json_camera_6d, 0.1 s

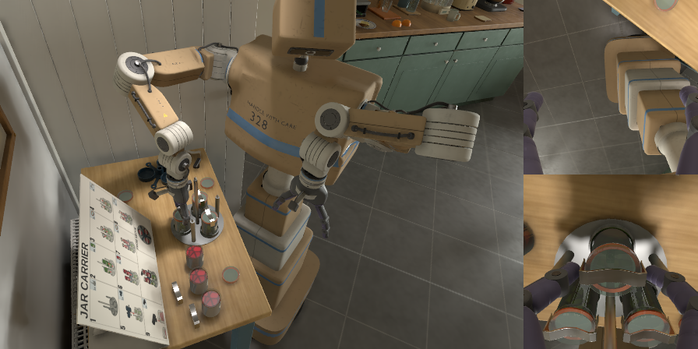R -258 125 1077, -9 71 70, -46 -65 60, 60, tips 0 -37 145, 0 40 146. L 100 117 871, -10 71 70, -84 -44 32, 126, tips 0 75 146, 0 -74 147. Base. Camera 955, 10 -71 -70
{"right": {"position": [-0.258, 0.125, 1.077], "rotation": [-0.882, 0.268, -0.387, -0.461, -0.654, 0.599], "gripper": 0.060, "thumb": [0.000, -0.037, 0.145], "index": [0.000, 0.040, 0.146]}, "left": {"position": [0.100, 0.117, 0.871], "rotation": [-0.534, 0.554, -0.639, -0.840, -0.437, 0.323], "gripper": 0.126, "thumb": [0.000, 0.075, 0.146], "index": [0.000, -0.074, 0.147]}, "base": [0.000, 0.000, 0.000]}

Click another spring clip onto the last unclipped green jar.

{"right": {"position": [-0.259, 0.115, 1.067], "rotation": [-0.907, 0.216, -0.361, -0.406, -0.673, 0.618], "gripper": 0.061, "thumb": [0.000, -0.039, 0.145], "index": [0.000, 0.039, 0.146]}, "left": {"position": [0.100, 0.117, 0.871], "rotation": [-0.534, 0.553, -0.640, -0.840, -0.437, 0.322], "gripper": 0.126, "thumb": [0.000, 0.075, 0.146], "index": [0.000, -0.074, 0.147]}, "base": [0.000, 0.000, 0.001]}
